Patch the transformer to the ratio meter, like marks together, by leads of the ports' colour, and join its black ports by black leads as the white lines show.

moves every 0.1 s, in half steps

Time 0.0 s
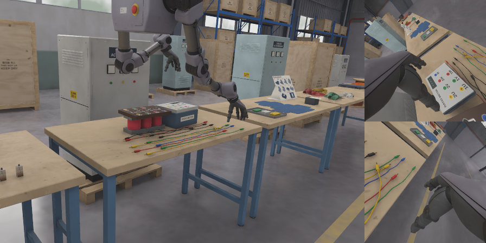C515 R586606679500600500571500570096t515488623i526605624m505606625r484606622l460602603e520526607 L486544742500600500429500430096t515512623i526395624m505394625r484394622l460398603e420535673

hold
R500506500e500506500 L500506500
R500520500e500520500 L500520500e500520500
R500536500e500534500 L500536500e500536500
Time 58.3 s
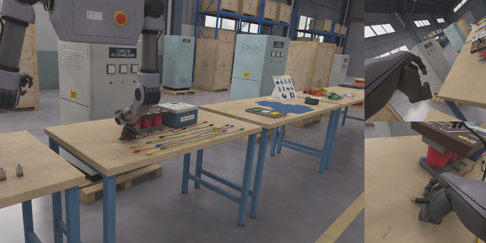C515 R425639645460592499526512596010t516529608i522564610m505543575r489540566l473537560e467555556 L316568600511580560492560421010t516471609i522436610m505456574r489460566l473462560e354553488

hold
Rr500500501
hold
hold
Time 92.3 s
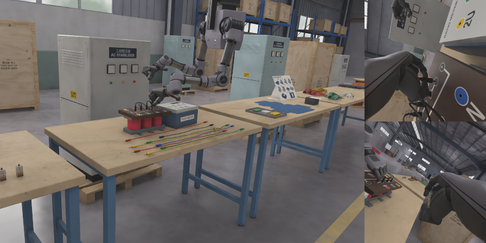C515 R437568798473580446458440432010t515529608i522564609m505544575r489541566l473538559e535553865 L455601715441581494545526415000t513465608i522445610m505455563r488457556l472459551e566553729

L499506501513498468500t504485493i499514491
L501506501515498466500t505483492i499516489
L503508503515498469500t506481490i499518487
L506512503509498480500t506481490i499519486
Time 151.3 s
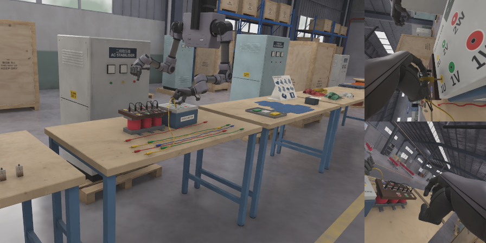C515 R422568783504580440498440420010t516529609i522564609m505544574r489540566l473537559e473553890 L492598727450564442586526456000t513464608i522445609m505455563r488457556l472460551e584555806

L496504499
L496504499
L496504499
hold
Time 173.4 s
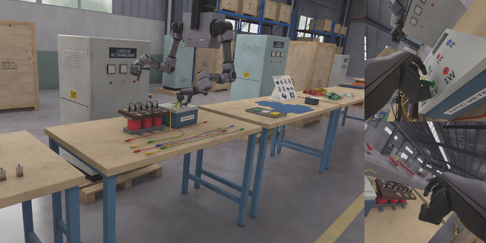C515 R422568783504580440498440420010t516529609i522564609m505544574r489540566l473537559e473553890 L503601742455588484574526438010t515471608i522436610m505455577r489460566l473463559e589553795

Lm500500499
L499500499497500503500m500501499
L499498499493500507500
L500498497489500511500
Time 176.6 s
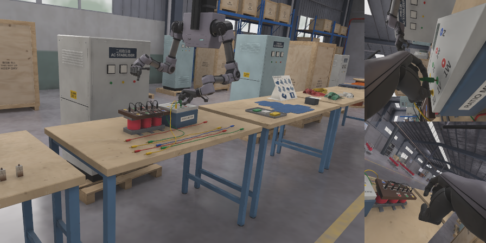C515 R422568783504580440498440420010t516529609i522564609m505544574r489540566l473537559e473553890 L502600740435567464566527430001t514467608i521447610m505456567r489460559l473462554e597552798

L500500500511498489500m500500497r500499498l500499498
L499502499514498486500
L499502499516500485500
L500504500519500482500m500499498r500499499l500499499
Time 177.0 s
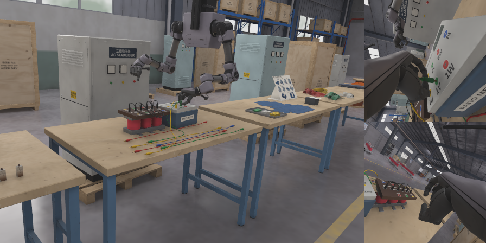C515 R422568783504580440498440420010t516529609i522564609m505544574r489540566l473537559e473553890 L502601740442576471569527433001t514467608i521447609m505456564r488459557l473461552e594552797

L500504500520498481500
L501504501520498481500i499509495r500498499l500499499
L503504503519500482500t504489495i499510494l500499499
L507508504510500490500t504486494i499512493
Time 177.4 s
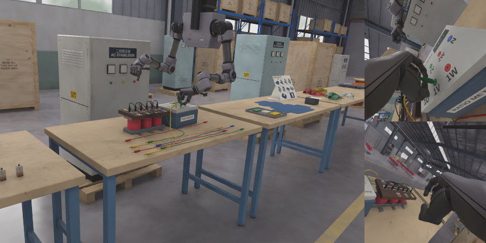C515 R422568783504580440498440420010t516529609i522564609m505544574r489540566l473537559e473553890 L502601740453586481573526437001t513467608i521447609m505455562r488457556l472460551e589553794

L506514506t505484493i499514491
L506520506t506483492i499515490
L506522506t507481491i499517488
L510528507
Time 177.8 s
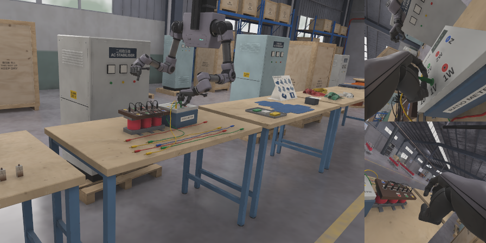C515 R422568783504580440498440420010t516529609i522564609m505544574r489540566l473537559e473553890 L502603740455588483574526438000t510466608i521447610m505455562r488457556l472460551e588553795

L513528507i499518488
L513524507t508482491
hold
hold
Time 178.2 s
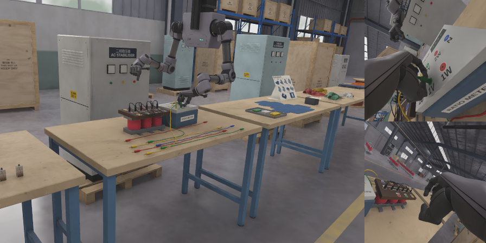C515 R421568782504580440498440420010t516529609i522564609m505544574r489540566l473537559e473553890 L502605740454587483574526438000t509464607i521446610m505455562r488457556l472460551e588553795

L506510503t509484492i499517488
L500500500t508490496i499510493m500502503r500502503l500501503
L499500499t506501500i500497498m500501506r500503506l501503505
L501498499t505506501i501490500m500501508r500501506l500502505
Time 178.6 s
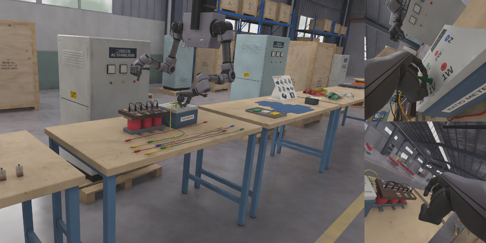C515 R422568783504580440498440420010t516529609i522564609m505544574r489540566l473537559e473553890 L502604740455588483574526438000t512465608i522444609m505456565r489459560l473462554e587553794

L513486502499498501500t506507501i501490500m500500507r500502507l500501505
L527470502497498503500t504506501i501491500m500499509r500501505l500500504
L541452496497498503500t501502500i500497500m500500509
L554438487497496500500m500500504
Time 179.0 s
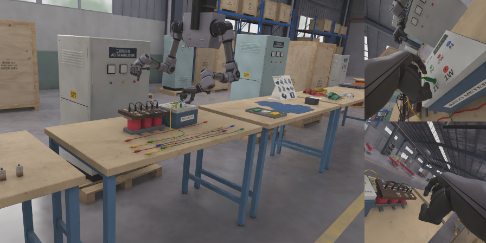C515 R422568783504580440498440420010t516529609i522564609m505544574r489540566l473537559e473553890 L509596740455587481575525439011t516471608i523435609m505456576r489460566l473462559e596551794

L567434480501496499500i500502500m500501500
L577434479506498494500
L585448484516496488500
L591468493523494481500m500500499
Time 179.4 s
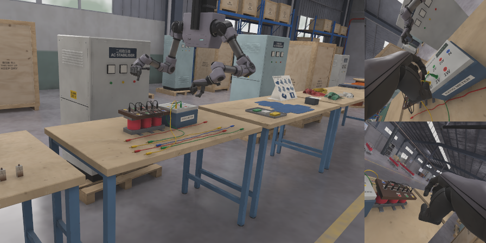C515 R422568783505580440498440420010t516529609i522564609m505544574r489540566l473537559e473553890 L527584736463592487579524444009t516471608i522436609m505457575r489460566l473462559e619538782

L586500506529490475500
L576524518533486471500
L567546529533482468500
L559558535530480468500
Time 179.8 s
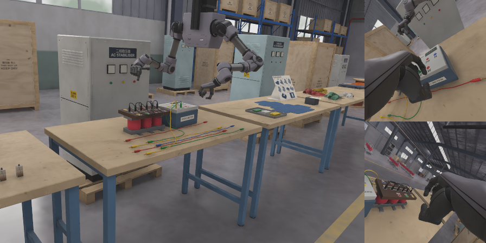C515 R422568783504580440498440420010t516529609i522564609m505544574r489540566l473537559e473553890 L544591741484599506589517458009t516471608i522436609m505457574r489460566l473462559e631526776

L549568539530480468500
L543574542529480467500
L535584547529482467500
L528588549526484469500
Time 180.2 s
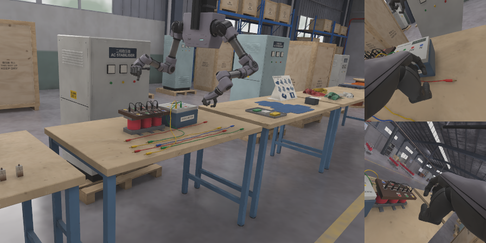C515 R422568783504580440498440420010t516529609i522564609m505544574r489540566l473537559e473553890 L553605750503597524596504472009t516471608i522436609m505457574r489460566l473462559e625535786

L513592548523486472500
L504592547522490476500
L491584542517494483500
L485570534511500489500
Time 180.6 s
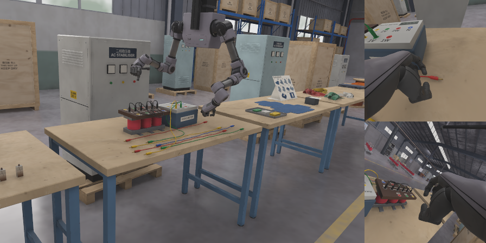C515 R422568783504580440498440420010t516529609i522564609m505544574r489540566l473537559e473553890 L554626762517589542598491480009t516471608i522436609m505457574r489460566l473462559e610547795

L484554527507502493500
L483540520504504496500
L490520510
hold
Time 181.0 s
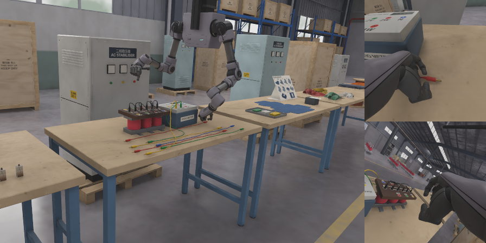C515 R422568783504580440498440420010t516529609i522564609m505544574r489540566l473537559e473553890 L552633765520587544597489478009t516471608i522436609m505457574r489460566l473462559e600551797

hold
hold
L493516513
L487530521
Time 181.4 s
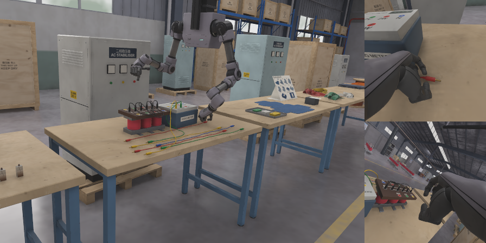C515 R422568783504580440498440420010t516529609i522564609m505544574r489540566l473537559e473553890 L551635767520587544597489478009t516471608i522436609m505457574r489460566l473462559e599551798

L488534520
L496528507
L500516500
hold
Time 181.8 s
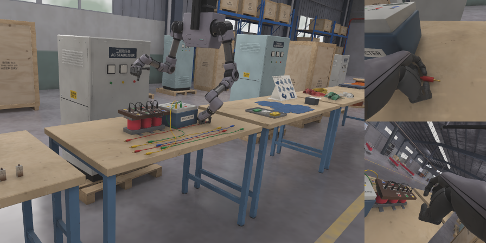C515 R422568783504580440498440420010t516529609i522564609m505544574r489540566l473537559e473553890 L550640769520587544597489478009t516471608i522436609m505457574r489460565l473462559e595552799

hold
Lr500499501
Lt500499500i500501500
Lt500496500i500505500
